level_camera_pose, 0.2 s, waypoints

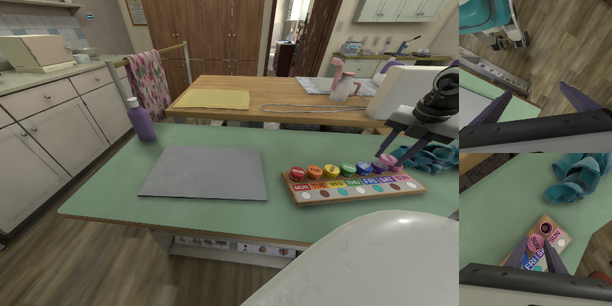R 533 339 381, 16 98 14, 64 0 -77, 44. L -392 182 39, 0 100 0, -85 0 -52, 128. Head -32 40. Camera 1361, 0 64 77, 100 0 0
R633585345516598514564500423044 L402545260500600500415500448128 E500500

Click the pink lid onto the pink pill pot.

R643586347517598514563500422039 E501501
